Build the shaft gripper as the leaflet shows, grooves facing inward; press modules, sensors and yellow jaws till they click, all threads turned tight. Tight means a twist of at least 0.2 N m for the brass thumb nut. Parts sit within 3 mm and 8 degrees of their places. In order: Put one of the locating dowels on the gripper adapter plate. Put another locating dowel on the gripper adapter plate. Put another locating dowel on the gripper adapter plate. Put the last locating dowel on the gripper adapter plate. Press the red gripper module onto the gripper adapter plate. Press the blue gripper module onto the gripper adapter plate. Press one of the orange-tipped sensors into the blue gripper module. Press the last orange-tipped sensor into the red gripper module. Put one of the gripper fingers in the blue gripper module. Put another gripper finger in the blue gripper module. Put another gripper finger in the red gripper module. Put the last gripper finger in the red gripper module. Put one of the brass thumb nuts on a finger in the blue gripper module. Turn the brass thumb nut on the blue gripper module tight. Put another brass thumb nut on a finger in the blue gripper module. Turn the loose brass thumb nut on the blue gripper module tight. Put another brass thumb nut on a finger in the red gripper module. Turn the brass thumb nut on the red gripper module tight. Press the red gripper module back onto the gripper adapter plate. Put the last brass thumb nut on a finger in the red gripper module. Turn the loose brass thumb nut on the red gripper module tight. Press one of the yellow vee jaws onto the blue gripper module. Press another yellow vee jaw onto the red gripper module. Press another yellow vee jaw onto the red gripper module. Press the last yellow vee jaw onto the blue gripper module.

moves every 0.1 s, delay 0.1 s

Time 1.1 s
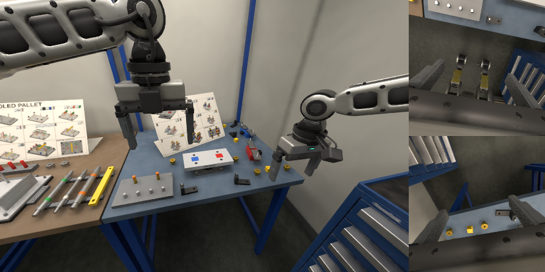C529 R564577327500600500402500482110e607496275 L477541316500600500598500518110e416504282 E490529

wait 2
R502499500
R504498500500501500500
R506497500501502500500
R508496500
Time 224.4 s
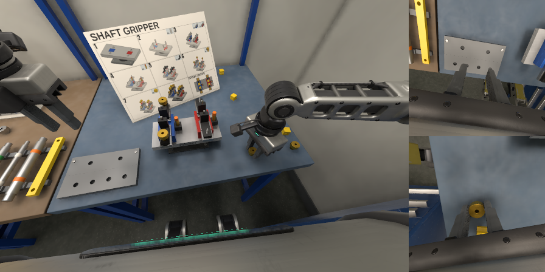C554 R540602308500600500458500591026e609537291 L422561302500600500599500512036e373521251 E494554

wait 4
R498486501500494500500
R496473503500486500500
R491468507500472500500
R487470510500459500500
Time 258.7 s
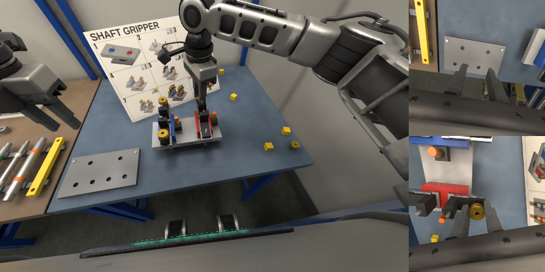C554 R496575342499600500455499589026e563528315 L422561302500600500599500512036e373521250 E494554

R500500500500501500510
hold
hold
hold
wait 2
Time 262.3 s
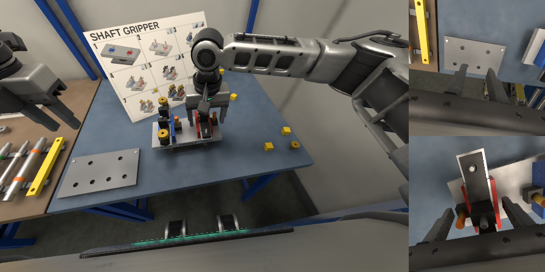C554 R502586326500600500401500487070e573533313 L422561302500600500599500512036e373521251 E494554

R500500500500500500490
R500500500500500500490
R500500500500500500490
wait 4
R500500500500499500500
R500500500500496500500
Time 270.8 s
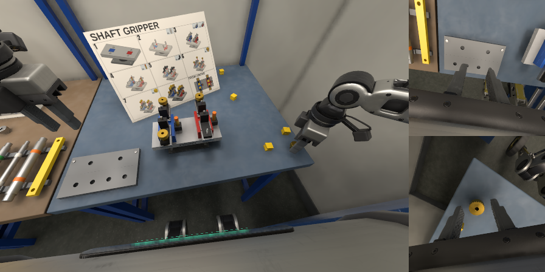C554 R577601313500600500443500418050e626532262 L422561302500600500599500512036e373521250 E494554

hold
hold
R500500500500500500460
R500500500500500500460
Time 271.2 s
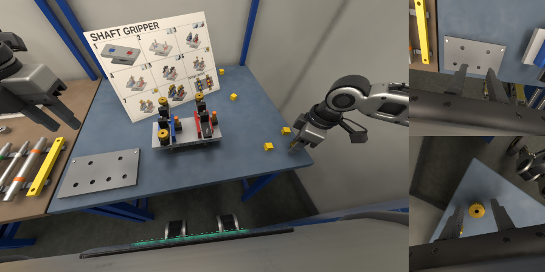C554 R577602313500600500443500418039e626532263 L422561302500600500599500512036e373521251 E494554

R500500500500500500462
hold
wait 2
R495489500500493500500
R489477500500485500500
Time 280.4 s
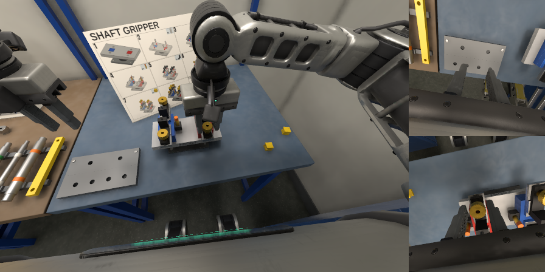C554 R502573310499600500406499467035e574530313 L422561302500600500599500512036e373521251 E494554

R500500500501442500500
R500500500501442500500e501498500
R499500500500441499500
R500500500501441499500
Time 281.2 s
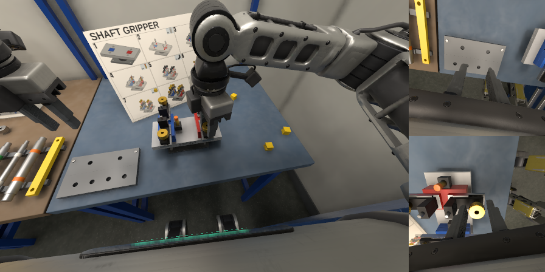C554 R502573310499600500558500419035e573531313 L422561302500600500599500512036e373521251 E494554

R500500500501441500500
R500500500501442500500
R500500500501442500500
R500500500501441500500
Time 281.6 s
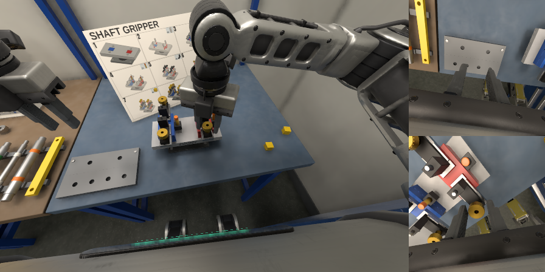C554 R502573310499600501600501492035e574530313 L422560302500600500599500512036e373521251 E494554

R500500500500441499500
R500500500500441499500e499498500
R500500500501441500500
R500500500501444500500
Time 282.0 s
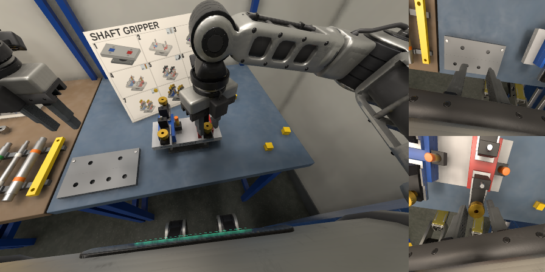C554 R502574310499600501570500571035e574531313 L422562302500600500599500512036e373521251 E494554

R500501500500459500500
R500500500500476500465
R500500500500489500500
hold
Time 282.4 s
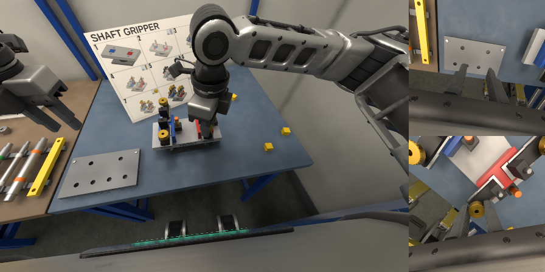C554 R502574310499600500534500594026e574532313 L422562302500600500599500512036e373521250 E494554

hold
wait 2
R500500500500524500500
R500500500500549500500
R500500500500558500500e501498500
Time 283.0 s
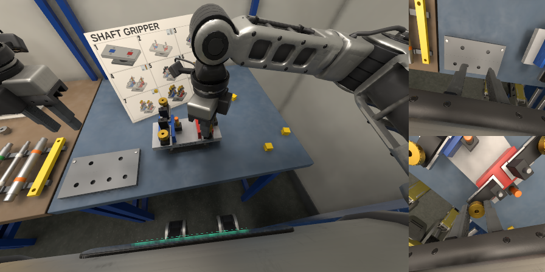C554 R502574310499600501555500583026e573532313 L422562302500600500599500512036e373521250 E494554

R500500501499558501500
R501500501499559501500
R501500501499560501500
R501500501499559500500e501497501
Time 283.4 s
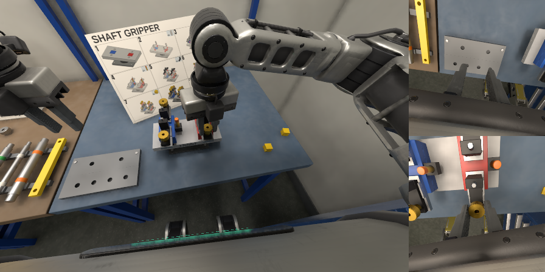C554 R502575310499600501599501511026e574533313 L422563302500600500599500512036e373522250 E494554

R501500501499559500500
R501500501500559500500
R501500501500559500500
R501500501500559500500
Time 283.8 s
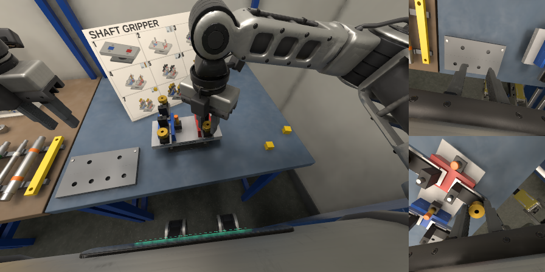C554 R502572309499600500580501440026e574529313 L422560302500600500599500512036e373521251 E494554

R501500501500559501500
R501500500499559501500
R502500500499559501500
R502500500499559500500
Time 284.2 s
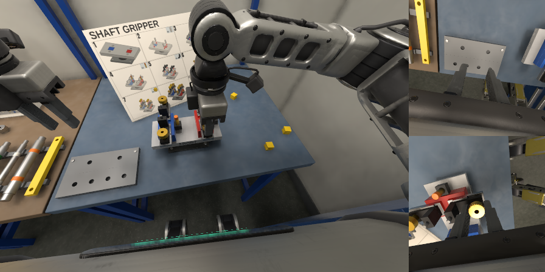C554 R502573310499600501494501400026e574530313 L422560302500600500599500512036e373521251 E494554

R502500500499559500500e501497499
R501500500499559500500
R501500500499559500500
R501500500498559500500
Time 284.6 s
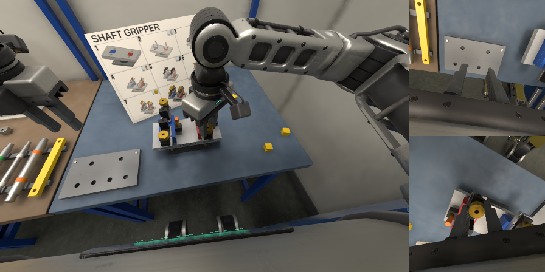C554 R502575310499600501420500441026e573532313 L422563302500600500599500512036e373522250 E494554

R501500500498559501500e502500500
R501500500499559501500
R501500500500559501500
R501500500500559501500
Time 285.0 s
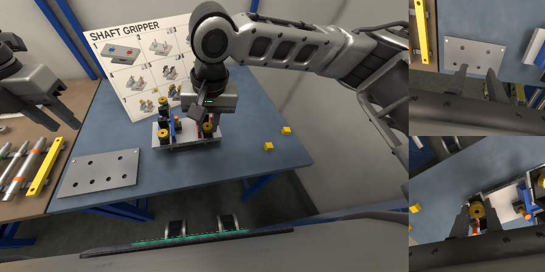C554 R502573310499600501401499513026e574530313 L422561302500600500599500512036e373521251 E494554

R501500500499556501500
R501500500499541501500e502499499
R501500500500524501510
R500500500500511500509
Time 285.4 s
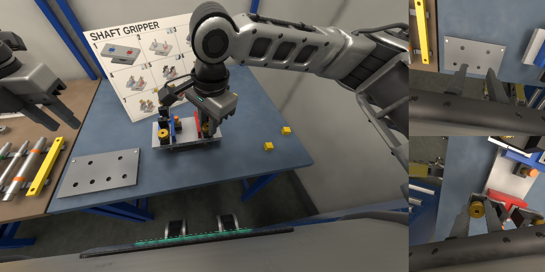C554 R502575310499600500441499580026e574532313 L422562302500600500599500512036e373521250 E494554

hold
hold
hold
hold
R500500500500476500500
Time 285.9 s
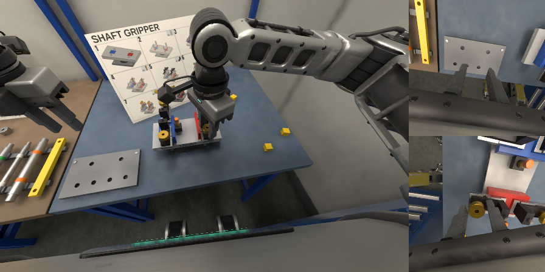C554 R502575310499600500445499584035e574532313 L422563302500600500599500512036e373522250 E494554

R500500500501452500500
R501500500501442500500
R501500500501441500500
R500500500500441499500
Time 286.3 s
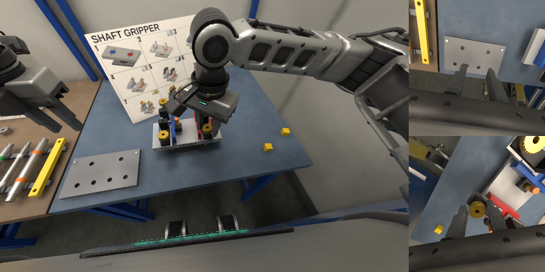C554 R502575310499600501405499532035e574532313 L422563302500600500599500512036e373521250 E494554

R499500500500441499500
R499500500500441500500e500498500
R500500500501441500500
R501500500501442500500
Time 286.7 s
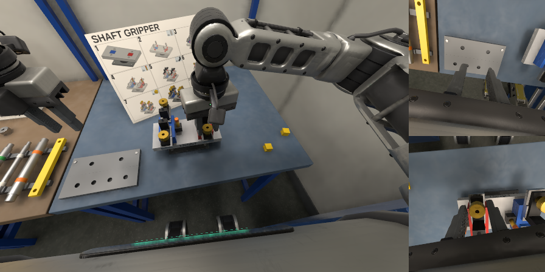C554 R502575310499600500410499457035e574532313 L422563302500600500599500512036e373521250 E494554

R500500500501442499500
R500500500501441499500
R500500500500441500500
R500500500500441500500e501497500
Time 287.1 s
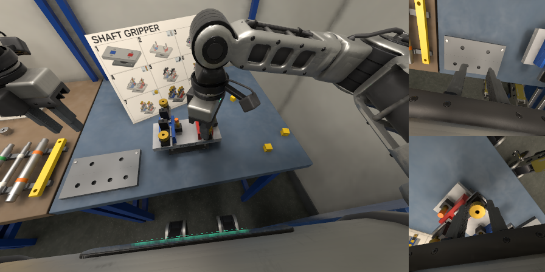C554 R502575310499600501475501403035e574532313 L422563302500600500599500512036e373522250 E494554

R500500500501441500500
R500500500501441500500
R500500500501441500500
R500500500501442499500
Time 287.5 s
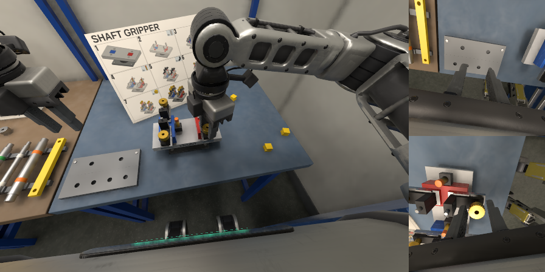C554 R502575310499600500567501425035e574532313 L422562302500600500599500512036e373521250 E494554

R500500500501442499500
R500500500501441500500
R500500500500441500500e501497500
R500500500500441500500
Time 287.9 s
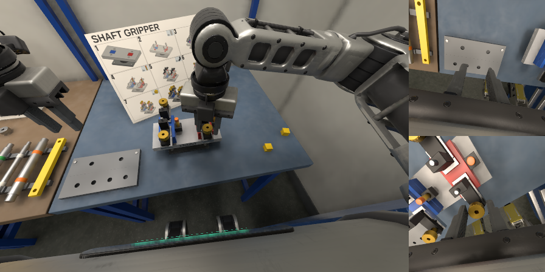C554 R502575310499600501600501492035e574532313 L422563302500600500599500512036e373521250 E494554

R500500500501441500500
R500500500501441500500
R500500500501444500500
R500500500500459500500
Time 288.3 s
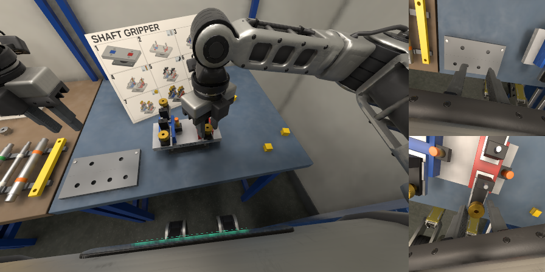C554 R502575310499600501570500571035e574531313 L422563302500600500599500512036e373521250 E494554

R500500500500476500465
R500500500500489500500
hold
hold
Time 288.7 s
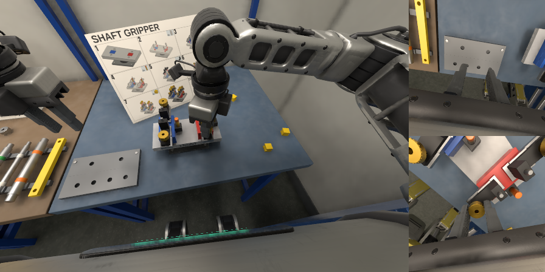C554 R502575310499600500534500594026e574532313 L422563302500600500599500512036e373521250 E494554

hold
hold
R500500500500525500500
R500500500500549500500e500498500
R500500500500558500500
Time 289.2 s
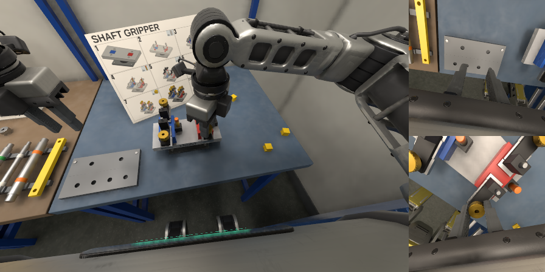C554 R502576310499600501564500577026e574532313 L422563302500600500599500512036e373522250 E494554

R500500501499558500500
R501500501499559500500
R501500501499559500500e502499500
R501500501500559501500
